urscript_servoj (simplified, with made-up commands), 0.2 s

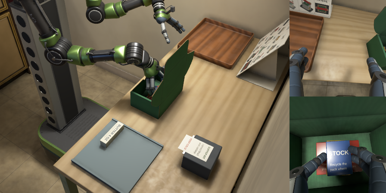R joints -22 12 92 27 -69 99, 609 6 911, 47 -6 -88, 0 -100 7, 48, tips 0 -32 145, 12 31 146, -12 35 147. L joints 34 -8 122 63 -96 57, 507 314 1011, 74 -6 -66, 0 -100 9, 126, tips 0 75 145, 12 -74 147, -12 -74 147. Torso joints 685. Base. Camera 1058 -853 1830, -37 60 -70, 84 55 3
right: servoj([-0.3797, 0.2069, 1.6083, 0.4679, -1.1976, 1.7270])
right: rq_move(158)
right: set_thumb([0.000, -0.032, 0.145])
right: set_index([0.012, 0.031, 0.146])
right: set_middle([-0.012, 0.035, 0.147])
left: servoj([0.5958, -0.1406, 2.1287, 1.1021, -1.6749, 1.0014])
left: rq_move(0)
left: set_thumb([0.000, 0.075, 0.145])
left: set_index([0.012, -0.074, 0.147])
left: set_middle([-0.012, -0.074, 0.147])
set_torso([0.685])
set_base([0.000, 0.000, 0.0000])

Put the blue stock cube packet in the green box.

right: servoj([-0.3776, 0.2085, 1.6022, 0.4715, -1.1951, 1.7233])
right: rq_move(188)
right: set_thumb([0.000, -0.026, 0.144])
right: set_index([0.012, 0.027, 0.146])
right: set_middle([-0.012, 0.028, 0.146])
left: servoj([0.5949, -0.1396, 2.1273, 1.1016, -1.6743, 1.0019])
set_base([0.000, 0.000, 0.0002])
